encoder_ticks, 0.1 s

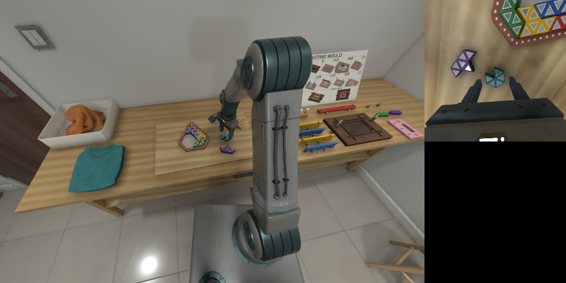R joints -12 28 -2 111 1 40 63, 521 83 49, 0 0 -100, 81 59 0, 61. Torso joints 427. Camera -1 151 651, 61 1 -79, 1 -100 0
1910,2369,2022,3316,2065,2507,2766,61,427

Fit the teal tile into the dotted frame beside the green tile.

1916,2375,2026,3321,2071,2496,2758,61,427
